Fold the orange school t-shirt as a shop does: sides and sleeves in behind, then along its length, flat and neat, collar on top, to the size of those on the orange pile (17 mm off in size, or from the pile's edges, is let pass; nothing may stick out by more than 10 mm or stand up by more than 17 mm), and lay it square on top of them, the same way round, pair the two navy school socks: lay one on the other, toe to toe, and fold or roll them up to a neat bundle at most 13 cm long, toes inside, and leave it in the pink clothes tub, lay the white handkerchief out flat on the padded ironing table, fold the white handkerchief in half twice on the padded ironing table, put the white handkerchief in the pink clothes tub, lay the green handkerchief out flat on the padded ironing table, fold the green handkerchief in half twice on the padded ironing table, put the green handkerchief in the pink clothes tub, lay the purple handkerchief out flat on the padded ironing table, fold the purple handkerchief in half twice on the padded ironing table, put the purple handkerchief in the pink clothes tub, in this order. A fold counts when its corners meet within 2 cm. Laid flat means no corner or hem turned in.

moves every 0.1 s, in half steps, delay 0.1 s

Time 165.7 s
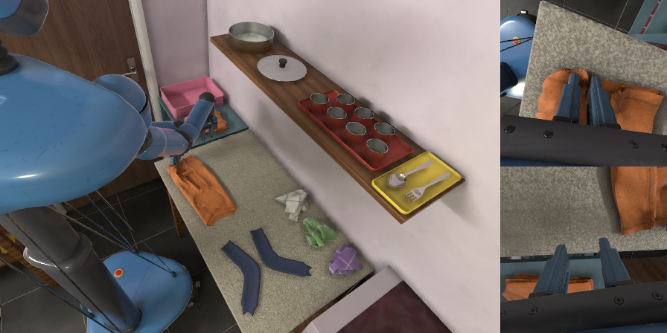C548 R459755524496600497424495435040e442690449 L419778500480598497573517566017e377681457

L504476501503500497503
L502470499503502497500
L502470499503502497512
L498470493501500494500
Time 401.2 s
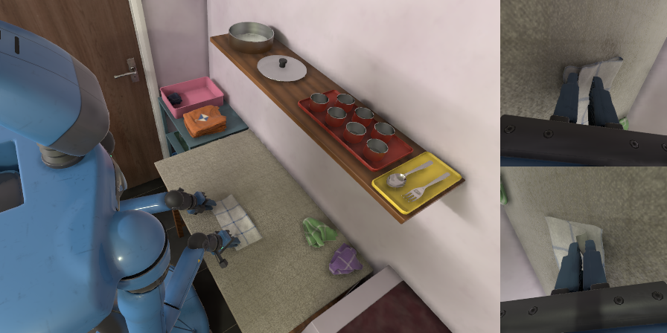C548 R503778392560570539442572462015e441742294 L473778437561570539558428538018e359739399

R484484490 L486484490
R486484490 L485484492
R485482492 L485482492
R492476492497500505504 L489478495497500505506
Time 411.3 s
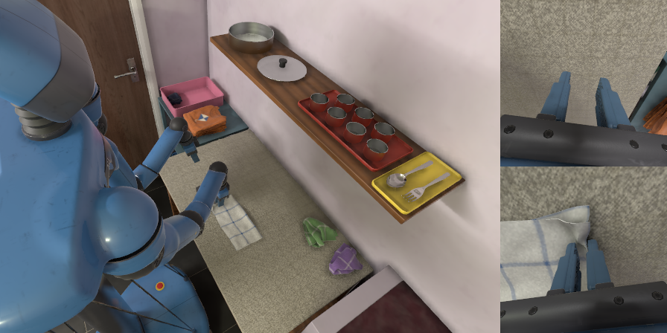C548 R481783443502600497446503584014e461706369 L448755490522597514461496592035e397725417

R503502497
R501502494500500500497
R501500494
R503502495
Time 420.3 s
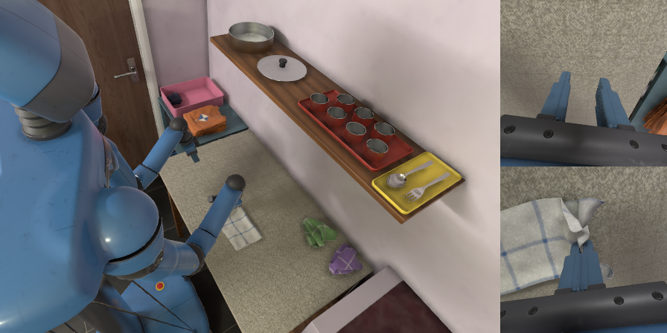C548 R491768428486597521448475581003e464718346 L448755490522597514461496592035e397725417

R523484465518500511500
R514490479511500507500
R504496493
hold
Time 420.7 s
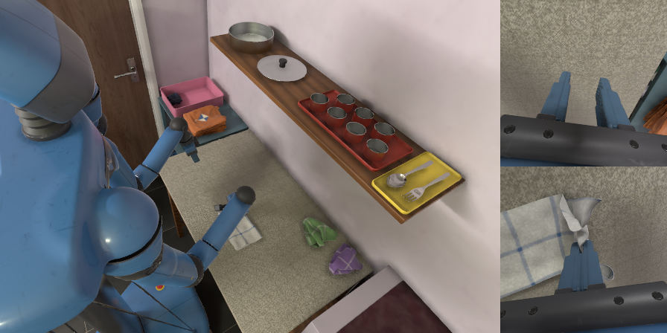C548 R496765422480593531450463578003e464721338 L448755489522597514461496592035e397725417

hold
hold
R509502488505500503500 L510496486500496502500
R517504473513500507500 L518492471498494501500
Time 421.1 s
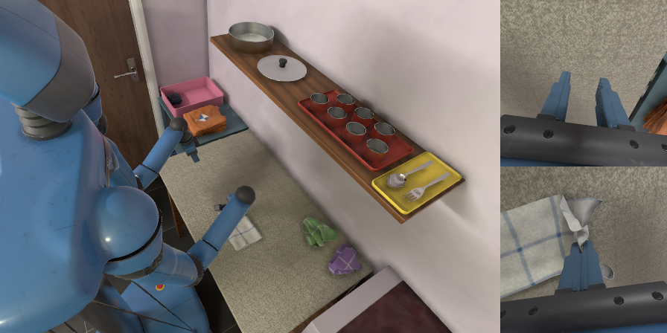C548 R496765422480593531450463578003e464721338 L449755489521597514460496592035e397725417

R520504468514500510500 L521490466495494503500
R520502470514500510500 L521490466495492503500
R519504472514500510500 L520492468497492503500
R517504473515500508500 L518494469495494503500
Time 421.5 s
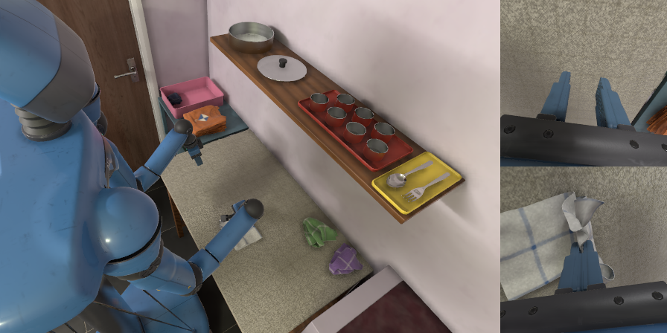C548 R500766415473587541453451573003e464723332 L453753482518598512455497589035e398725415

R515508475513500507500 L520494470496494501500
R514512479511500507500 L520496470498492501500
R514514479511500507500 L519496468498492501500
R514514479511500507500 L520496468496494501500
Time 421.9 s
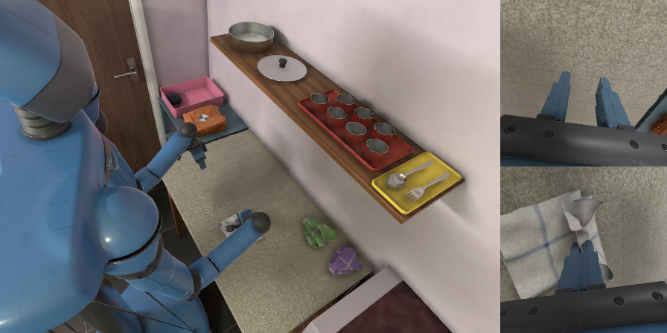C548 R504768410468580550456440567003e463724327 L458752474516598511450499586035e399725414

R514514479513500507500 L520496468496494501500
R511514480511500507500 L520496468498492501500
R510512486509500506500 L520496468
R507512489505500503500 L520496470
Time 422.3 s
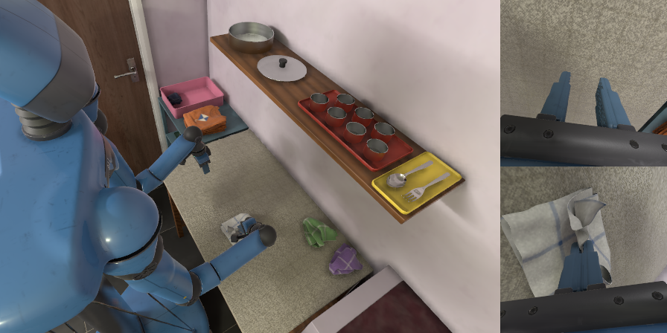C548 R507771405463574556460433562003e464724325 L463751467514598510446500584035e399725413

R506512491503500503500 L518496469
R504510491505500503500 L519496468
R506510491505502503500 L520496468
R506512491505500503500 L520496468
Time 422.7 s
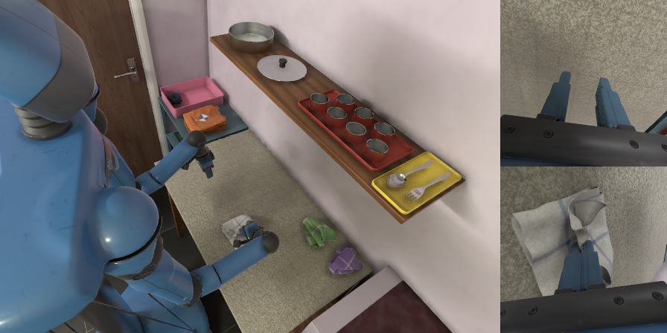C548 R508774404462571559461430560003e464724325 L467751461514598510446499584035e399725412

R504512493507500504500 L521496466
R504512493507500504500 L523498465
R504512493507500504500 L524500463
R503510495507500504500 L521500464
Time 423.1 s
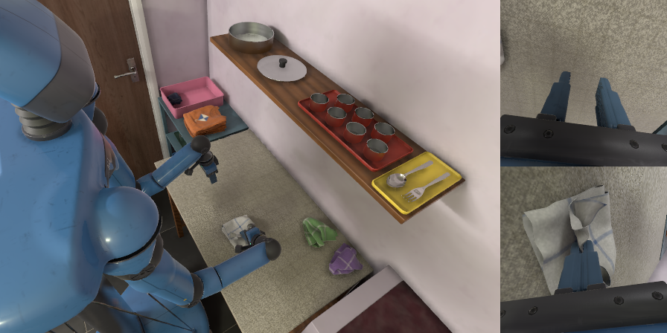C548 R509777402460567562464426556003e465724324 L472750453514598510446499584035e400725411

R501506496 L514498479
R500502498
L500500500
hold
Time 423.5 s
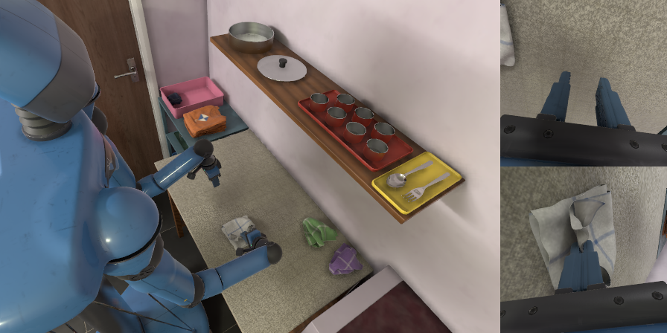C548 R509778401459565564465424554003e466723324 L474750450514598510446500584035e401725410

hold
R500498500500500502510
R500498498500500502513
R503498497
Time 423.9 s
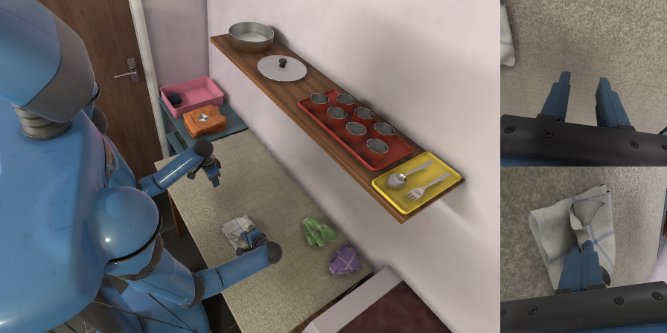C548 R509778401458565564465424555003e466723324 L474750450515598510446500584035e401725410

R503496495500500500515
R504488491
R508484484
R511482480
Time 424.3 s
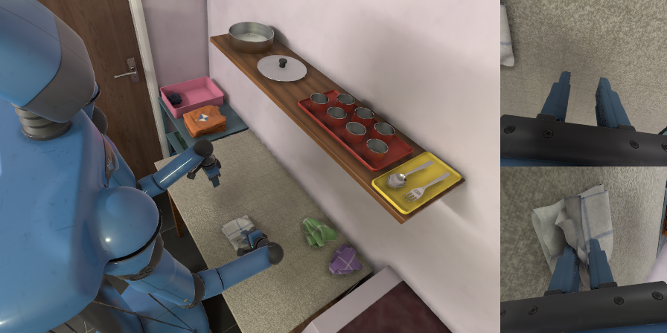C548 R511775399459565564465424555018e466723324 L474750450515598510446500584035e401725410

R511482482500500500503
R513482483
R513480483
R511480482
